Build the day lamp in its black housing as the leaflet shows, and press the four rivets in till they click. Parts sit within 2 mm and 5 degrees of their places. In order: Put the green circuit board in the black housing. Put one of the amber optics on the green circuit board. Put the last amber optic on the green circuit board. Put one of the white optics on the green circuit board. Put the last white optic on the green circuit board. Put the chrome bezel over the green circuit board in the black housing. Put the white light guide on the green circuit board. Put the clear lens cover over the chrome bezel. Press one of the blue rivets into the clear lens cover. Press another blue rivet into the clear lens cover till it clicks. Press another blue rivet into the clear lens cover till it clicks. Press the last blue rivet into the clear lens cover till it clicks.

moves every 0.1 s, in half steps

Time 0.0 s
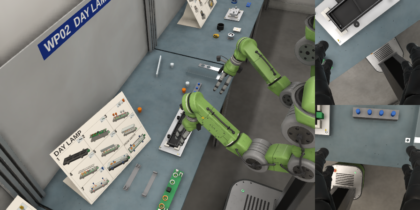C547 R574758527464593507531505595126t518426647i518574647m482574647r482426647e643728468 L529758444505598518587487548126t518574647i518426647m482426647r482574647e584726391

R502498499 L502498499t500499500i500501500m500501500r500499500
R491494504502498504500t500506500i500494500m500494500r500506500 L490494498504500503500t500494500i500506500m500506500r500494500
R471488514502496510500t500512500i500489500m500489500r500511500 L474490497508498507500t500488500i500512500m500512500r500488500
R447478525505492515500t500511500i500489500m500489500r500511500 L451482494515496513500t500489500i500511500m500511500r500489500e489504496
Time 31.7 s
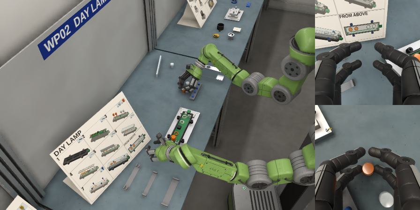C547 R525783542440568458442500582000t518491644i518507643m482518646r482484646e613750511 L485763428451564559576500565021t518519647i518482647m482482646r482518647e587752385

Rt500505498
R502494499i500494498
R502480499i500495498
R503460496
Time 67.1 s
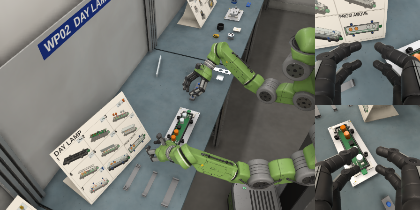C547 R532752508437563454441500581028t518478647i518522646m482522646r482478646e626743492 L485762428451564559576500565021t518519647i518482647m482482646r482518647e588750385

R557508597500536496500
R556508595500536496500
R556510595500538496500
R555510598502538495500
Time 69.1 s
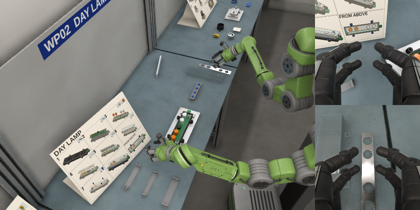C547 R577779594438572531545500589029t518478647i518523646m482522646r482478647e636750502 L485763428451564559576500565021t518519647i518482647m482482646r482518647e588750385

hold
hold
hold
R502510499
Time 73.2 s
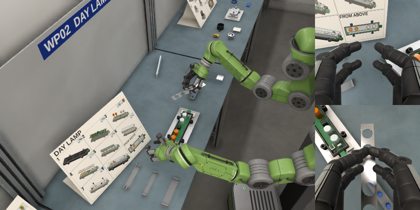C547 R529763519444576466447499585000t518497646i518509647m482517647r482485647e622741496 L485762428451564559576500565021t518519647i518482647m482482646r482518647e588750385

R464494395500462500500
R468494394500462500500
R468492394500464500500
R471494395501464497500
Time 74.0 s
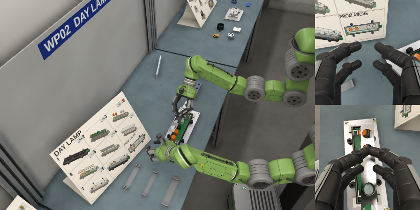C547 R516764475470577444412500547000t518497646i518509647m482517647r482485647e607737490 L485763428451564559576500565021t518519647i518482647m482482646r482518647e588750385

R487536449500482500500
R497538479
R501524497
hold
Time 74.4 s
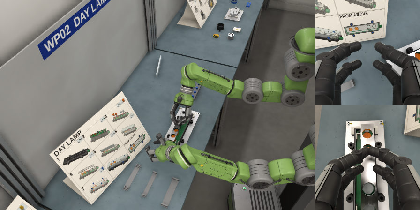C547 R515770471473577442409500542000t518497646i518509647m482517647r482485647e604739489 L485763428451564559576500565021t518519647i518482647m482482646r482518647e588750385

R503500501
hold
hold
hold
R503502501499500503500
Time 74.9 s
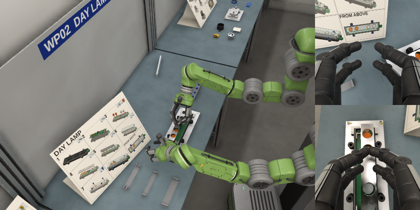C547 R515770471473577442409500542000t518497646i518509647m482517647r482485647e605739489 L485763428451564559576500565021t518519647i518482647m482482646r482518647e588750385

R504506500497500504500
R506508499495500503500
R504506500496500502500
R503506501
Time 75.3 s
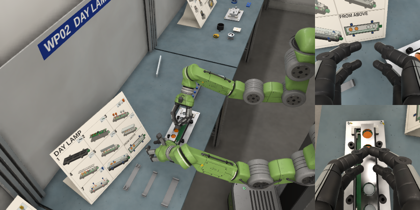C547 R515772471472575441409499542000t518497646i518509647m482517647r482485647e606741489 L485763428451564559576500565021t518519647i518482647m482482646r482518647e588750385

R502508499
R502510499
R502510499
R503510501
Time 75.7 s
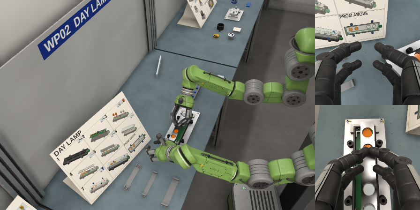C547 R515774471472575441409499542000t518497646i518509647m482517647r482485647e606742489 L485763428451564559576500565021t518519647i518482647m482482646r482518647e588750385

R502508499
R502506499
hold
hold
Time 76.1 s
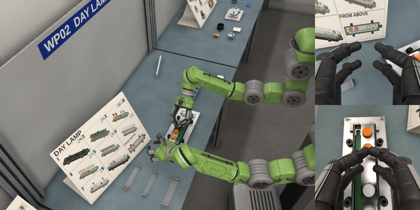C547 R515776471472575441409499542000t518497646i518509647m482517647r482485647e606742489 L485763428451564559576500565021t518519647i518482647m482482646r482518647e588750385

L504498500
L514498498
R504498500t500506497 L527498496
Rt500500498i500495497m500493497r500507497 L542498496
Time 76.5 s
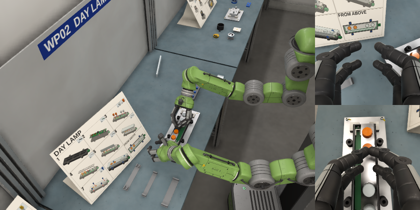C547 R515776471472575441409499542000t518497646i518509647m482517647r482485647e606742489 L488763427450564559576500565021t518519647i518482647m482482646r482518647e590751385

Rt500489500i500506500m500500499r500499499 L551498496
Rt500484500i500513500m500504499r500494499 L547500498
Rt500484501i500513501m500505500r500493500 L536500496
L521500497
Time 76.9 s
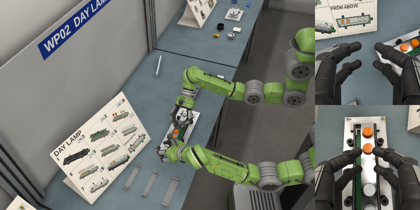C547 R515775471472575441409499542021t518482647i518518646m482520646r482481646e607742489 L497763427450564559576500565021t518519647i518482647m482482646r482518647e598754384

R500500500
Rt500499500
R502496499
R502478499 L503498501
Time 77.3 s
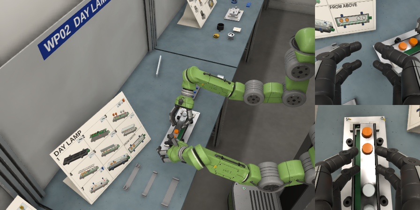C547 R515776471472575441409499542028t518478647i518521647m482522647r482478647e606742489 L497763427451564559576500565021t518519647i518482647m482482646r482518647e598754384

R504458503t500498500i500503500m500502500r500498500e495490503
R506438517499504503500t500492500i500508500m500508500r500492500e495484509 L502498499498500501500
R508428536496512502500t500487500i500513500m500513500r500487500
R511434561495520503500t500484500i500517500m500517500r500483500
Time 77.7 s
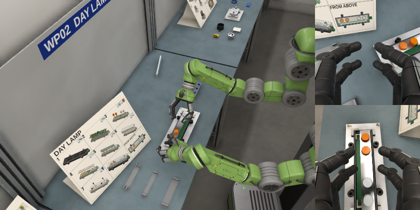C547 R516764475469574441411499546043t518470647i518529647m482529647r482471647e607739490 L497762427450564558576500565021t518519647i518482647m482482646r482518647e598754384

R517448583494526505500t500486500i500515500m500515500r500485500
R518460595494528505500
R517466598494530505500
R517470598494530505500
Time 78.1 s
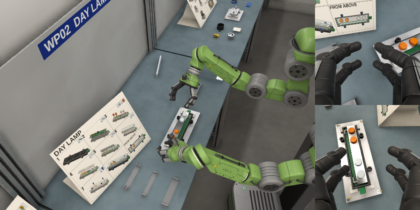C547 R518756491456571445420498560070t518457647i518542647m482543647r482457647e611737495 L497763427450564558576500565021t518519647i518482647m482482646r482518647e598754384

R519470597494530505500e518500525
R518470595494530505500e510510526 Le498500501
R517470589494530505500e506512528 Le498496501
R514476573495524504500
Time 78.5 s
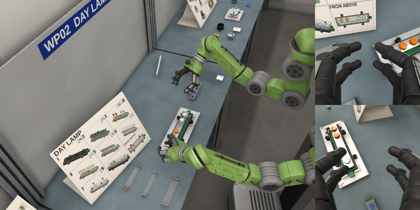C547 R521749514441566453437499578071t518456647i518543647m482544647r482457647e614738500 L497763427451564558576500565021t518519647i518482647m482482646r482518647e598754384

R511482552497518504500
R506490526
hold
R502498499
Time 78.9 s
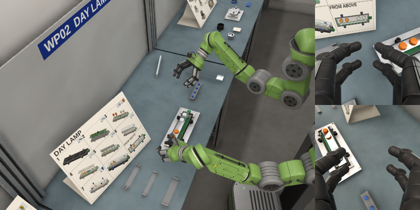C547 R522746521436564457444500583071t518456647i518543647m482544647r482457647e615738502 L497763427450564558576500565021t518519647i518482647m482482646r482518647e598754384

hold
B500500499
B504499494
B510497483
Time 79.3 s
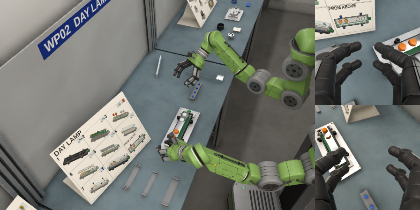C547 R523746523436564458445499583071t518456647i518543647m482544647r482457647e615738503 L497762429451564559577500564021t518519647i518482647m482482646r482518647e598754385

B518495470
B525493457
B532490446
B537488437
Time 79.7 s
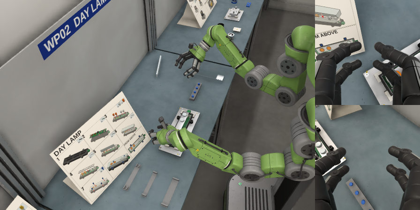C547 R525746541432564465454499589071t518456647i518543647m482544647r482457647e615738511 L489762450458564564584500555021t518519647i518482647m482482646r482518647e584754395

B541487430
R503500501 B543486425
B545484421
B546484420
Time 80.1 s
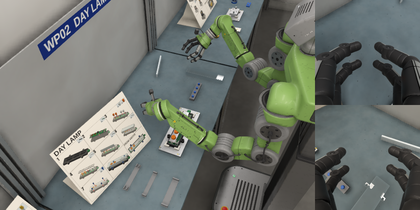C547 R536746579425564483477499597071t518456647i518543647m482544647r482457647e616738526 L479763499475564572594500533021t518519647i518482647m482482646r482518647e562754420

B545485421
B543486425
B540486430
L505496496 B536488438
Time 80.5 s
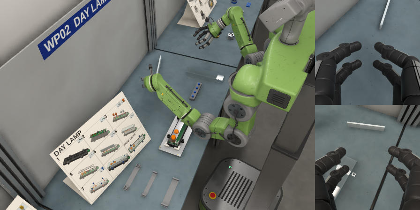C547 R554747610423564499498500600071t518456647i518543647m482544647r482457647e621738541 L482763544490565576599500512021t518519647i518482647m482482646r482518647e545754449

B530490447
B524493458
B517495470
B510497483
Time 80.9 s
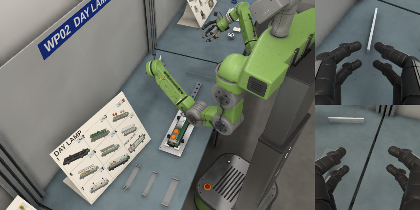C547 R566747624424564507509500600071t518456647i518543647m482544647r482457647e626738549 L487763567499565576600500501021t518519647i518482647m482482646r482518647e538754468

hold
hold
hold
hold
